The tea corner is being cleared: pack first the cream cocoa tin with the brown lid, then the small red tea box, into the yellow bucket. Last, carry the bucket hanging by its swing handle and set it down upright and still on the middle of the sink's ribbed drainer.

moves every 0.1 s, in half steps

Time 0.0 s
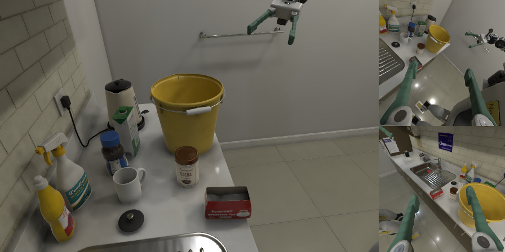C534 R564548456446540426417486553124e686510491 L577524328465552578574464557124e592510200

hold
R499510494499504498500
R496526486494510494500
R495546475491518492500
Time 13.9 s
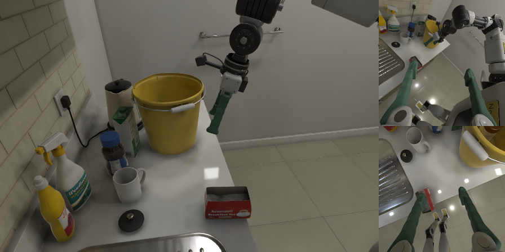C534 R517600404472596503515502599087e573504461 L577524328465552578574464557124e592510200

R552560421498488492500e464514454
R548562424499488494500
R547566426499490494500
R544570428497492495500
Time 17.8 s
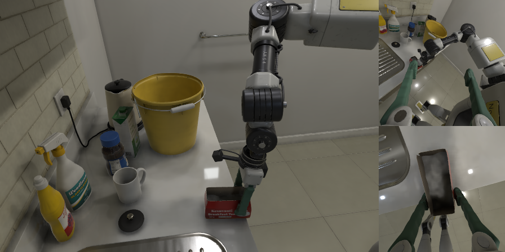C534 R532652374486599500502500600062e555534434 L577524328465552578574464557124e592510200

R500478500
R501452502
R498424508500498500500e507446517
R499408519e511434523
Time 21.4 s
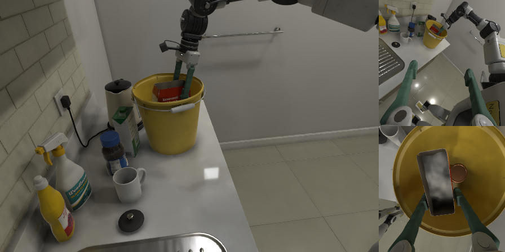C534 R487604465476597495451493587062e579512471 L577524328465552578574464557124e592510200

R498592508500492493500
R499588503500492493500
R501586502499492491500
R501580502500492493500
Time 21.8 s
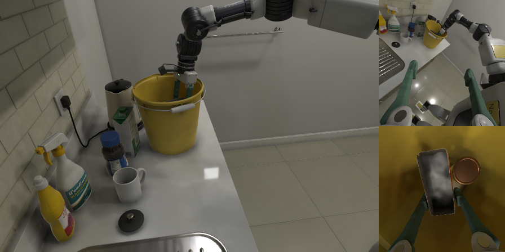C534 R487623466483598493445497584062e571522465 L577524328465552578574464557124e592510200

R500574504500494496500
R499564505501496497500
R498556504502496499500
R498544504
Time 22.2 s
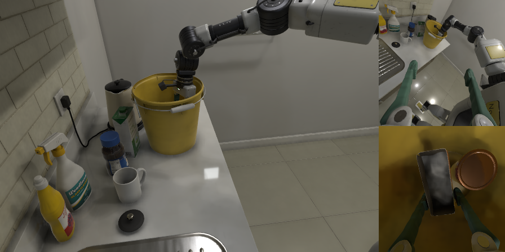C534 R487637467486599493442498582062e567532459 L577524328465552578574464557124e592510200

R499538505
R498532504500500500500
R499530503
R498526501501498502500
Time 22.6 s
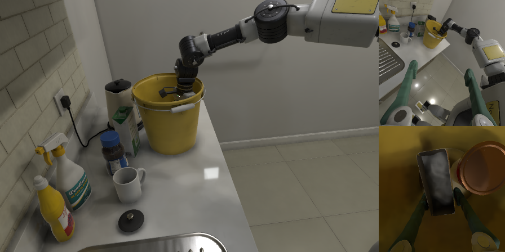C534 R487643468486599493442498582062e565537456 L577524328465552578574464557124e592510200

R498526501
R498524501
R500522500500500500510
R500512500
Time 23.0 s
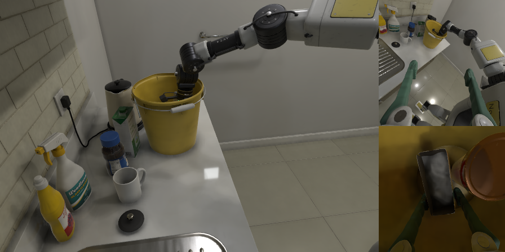C534 R486649468486599493442497581067e564541454 L577524328465552578574464557124e592510200

hold
hold
hold
hold
hold
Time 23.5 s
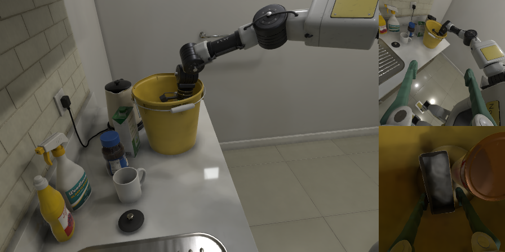C534 R486649468486599493442497581072e564541454 L577524328465551578574464557124e592510200

R500482500
R500460500
R500446500
R502442499
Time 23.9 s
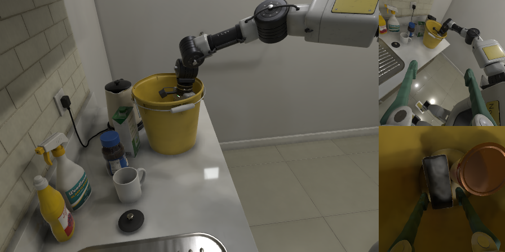C534 R486642468485599493442497581072e566536457 L577524328465551578574464556124e592510200

R502434503503502501500e511464519
R502428503504504502500e515460526
R501424502504504502500
R496420500506502503496
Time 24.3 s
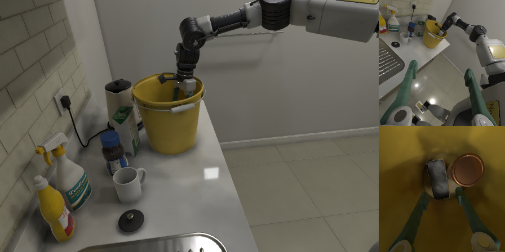C534 R486629468484599496443494582072e569527462 L577524328465551578574464556124e592510200

R492414498507502505500
R489412493508504507500
R489410488512504509500
R490408483516504512500
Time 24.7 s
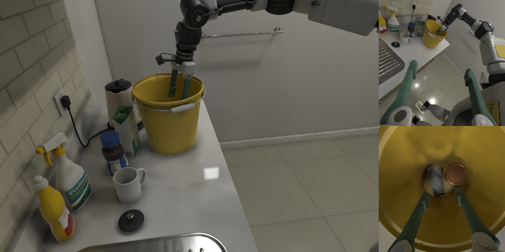C534 R484607467478597504446484583068e573516465 L577524328465551578574464556124e592510200

R494406473518504515500
R497406463520502518500
R505416449523502519500e521450504
R514430436525502523500
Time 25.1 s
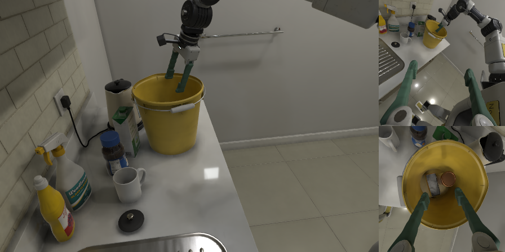C534 R484588459465592519451465580068e578506468 L577524328466551578574464556124e592510200

R523450424526502524500
R529470418526500524500e493466476
R532492419525498523500e481464460
R535510424525500523500e467464438
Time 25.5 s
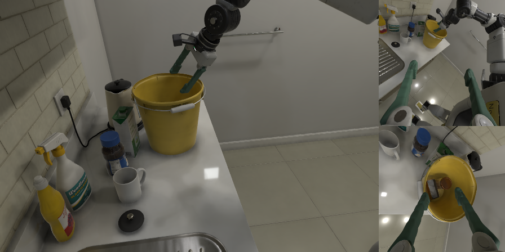C534 R490580442448578535460442571068e578499464 L577524328465552578574464556124e592510200

R531528434524500525500e453474419
R523544447523498524500e446486407
R509546472516500519500e455494418
R497542495509500511500e469510446
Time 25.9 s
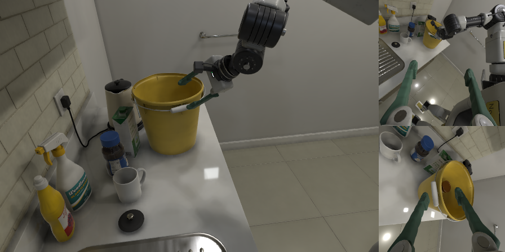C534 R495588431436561546472425560068e568495446 L577524328465551578574464556124e592510200

R496528505505500504500e483512475
hold
hold
hold
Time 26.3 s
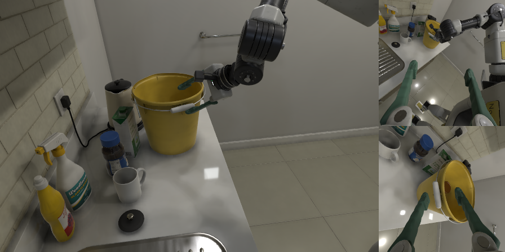C534 R494591432434559547474423558068e565496442 L577524328465552578574464557124e592510200

R491514512
R480526525
R475536533
R472530532e503534533
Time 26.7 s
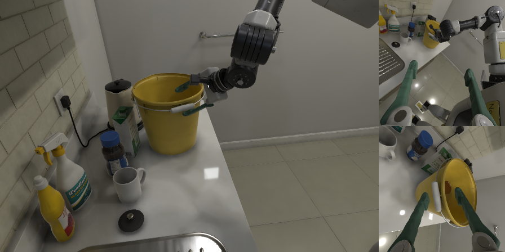C534 R491596436435559547473423559068e565500445 L577524328465551578574464557124e592510200

R480510525e510530541
R487482517e515508533
R495458507
R499450505500500500482
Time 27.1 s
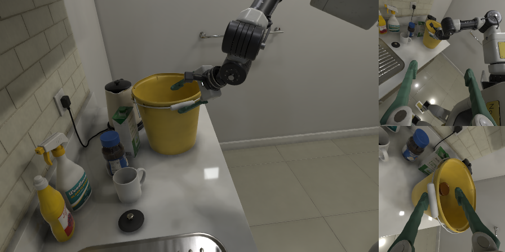C534 R488594440435559547473424559068e568502452 L577524328465552578574464557124e592510200

R494446510
R492450518500500500460
R488452528501500502460
R483450535501500502462
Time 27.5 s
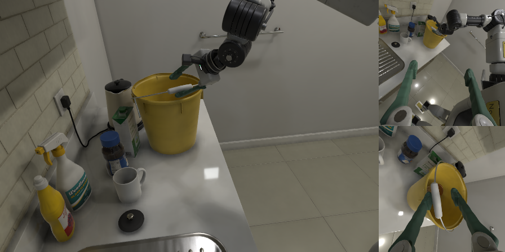C534 R486584443434559547473424559048e572497456 L577524328465551578574464556124e592510200

R481450543
R478448550498500501489e534486535
R472452560e535500544
R470458568500500500500e531518545
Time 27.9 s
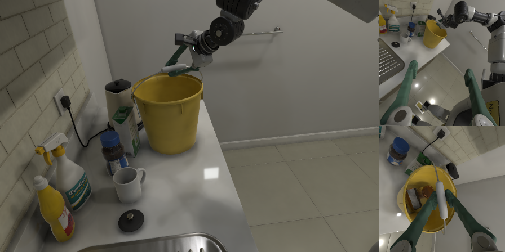C534 R481572454434559547474424559016e579496464 L577524328465551578574464557124e591510200

R469466571e527524542
R471480565e520528535
R475488556e515524526
R480494542e510524522
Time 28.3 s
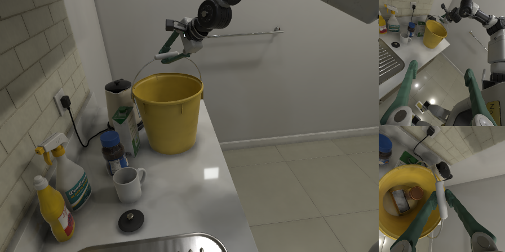C534 R475566468435559547473424559016e584501471 L577524328465551578574464557124e592510200

R490496522e506518515
hold
R500496500
R501500497500500500484
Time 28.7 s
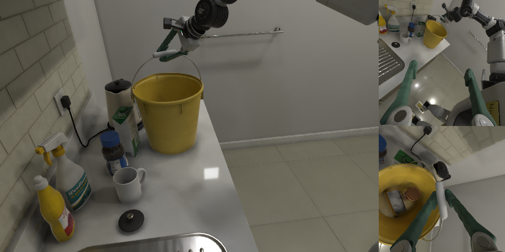C534 R473566472434559547473424559016e584503473 L577524328465551578574464557124e592510200

hold
hold
hold
hold
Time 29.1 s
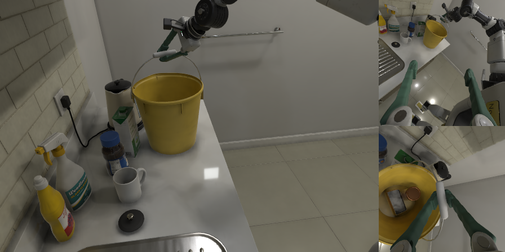C534 R473566471435559547473424559012e584503473 L577524328465552578574464557124e592510200

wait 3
R502496499
R501494497
hold
hold
